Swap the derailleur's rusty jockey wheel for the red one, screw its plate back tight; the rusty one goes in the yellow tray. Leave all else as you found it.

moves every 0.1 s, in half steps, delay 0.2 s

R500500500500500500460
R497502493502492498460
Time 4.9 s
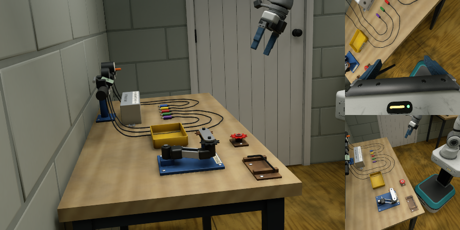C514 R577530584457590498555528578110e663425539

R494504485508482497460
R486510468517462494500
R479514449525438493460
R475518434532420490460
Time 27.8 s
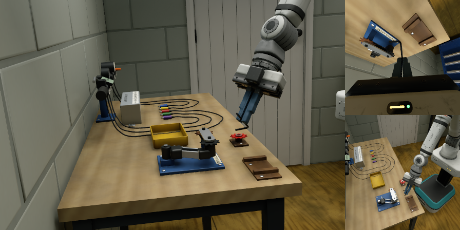C514 R536558461452581467577521439003e618440511

R514512490517486506500
R513512492518488505500
R513512494518488503500
R515512492516488502500
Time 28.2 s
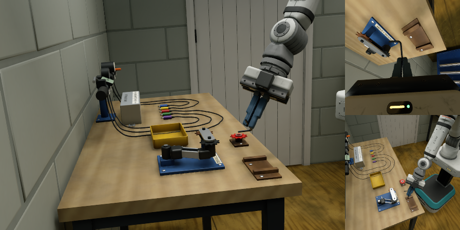C514 R539561458451582472581532450003e619441508

R513512492516488502500
R511512492516488504500
R516520490521484505500
R524542487539472508500
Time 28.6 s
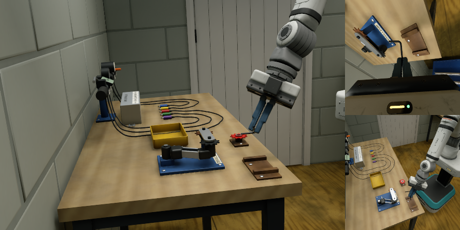C514 R542563457451584478584539462003e619442505

R529564484551462509500
R524570485548466507500
R515560492536476503500
R508540497518488501500
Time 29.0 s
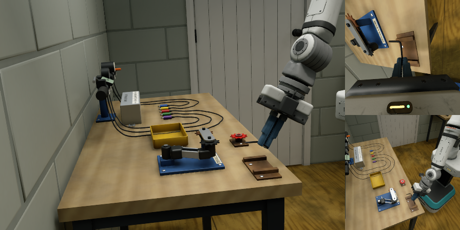C514 R547573454450586492587550493003e618446497

R502524500506496501500
R500512500
R500508500500500500510
R502504500500500500506
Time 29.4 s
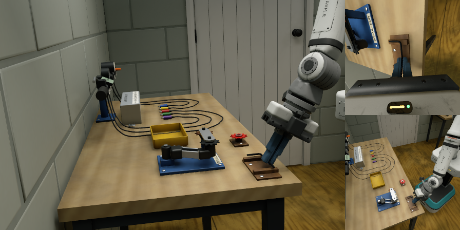C514 R548581453450586499586550507003e615452489

hold
R500500500
hold
hold
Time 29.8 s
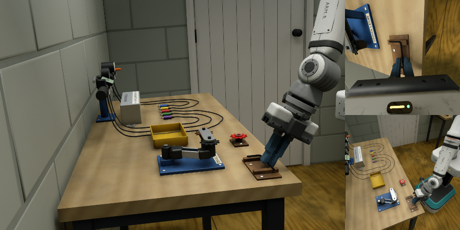C514 R548582453449586499586550507008e615453489

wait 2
R504494501
R506486501500502500512
R508476501496510499500
R506468503490522501500
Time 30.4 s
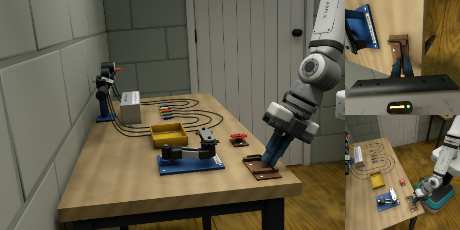C514 R549581453450586499586550507008e615453489

R495468505480546501500
R483472508471568502500
R473476508465582503500
R470480512463588503500
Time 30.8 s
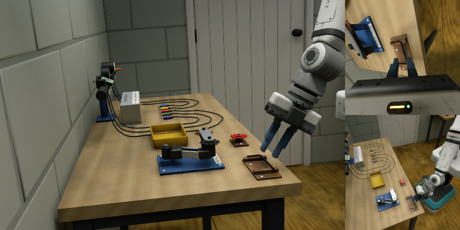C514 R549575454449586502584550480020e618450491

R468482512463590503500
R468482510463590505500
R468484510461592505500
R470484510461592505500
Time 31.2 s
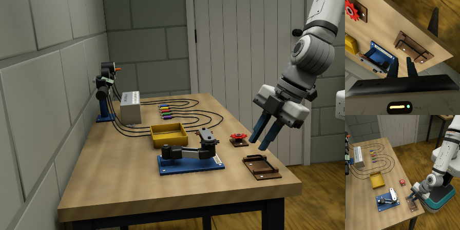C514 R542571456451586512550539423020e616450491

R470486510463592505500
R471486508463592505500
R471486508463594505500
R470486510463592503500
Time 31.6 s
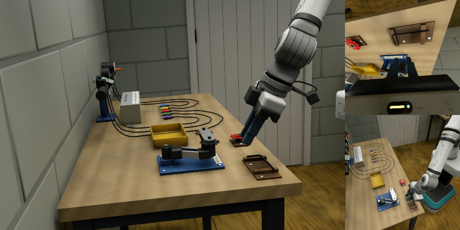C514 R536568458458589519486514402020e613452492

R473488508465592501500
R471488508465592501500
R471488506467592501500
R473488506468592499500
